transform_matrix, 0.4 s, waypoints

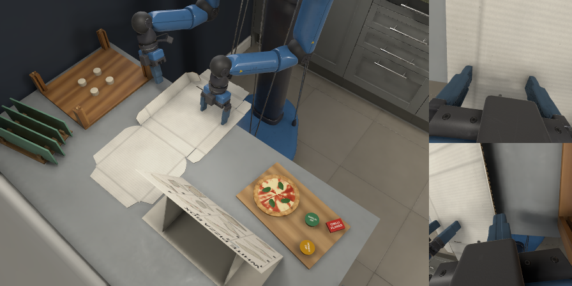R 469 -182 82, 16 35 -92, 2 -94 -35, 0. L 423 59 17, 18 0 -98, -1 -100 0, 94. Base. Camera 1082 635 1109, -42 -37 -83, -64 76 -1
right matrix: 0.987 0.022 0.158 0.469 -0.035 -0.937 0.348 -0.182 0.155 -0.349 -0.924 0.082; gripper: 0.000
left matrix: 0.984 -0.008 0.180 0.423 -0.008 -1.000 -0.003 0.059 0.180 0.001 -0.984 0.017; gripper: 0.094
base: 0.000 0.000 0.000

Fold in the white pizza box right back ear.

right matrix: 0.987 0.020 0.160 0.572 -0.037 -0.939 0.343 -0.183 0.157 -0.344 -0.926 0.034
left matrix: 0.985 -0.002 0.171 0.420 -0.002 -1.000 -0.001 0.060 0.171 0.000 -0.985 0.007
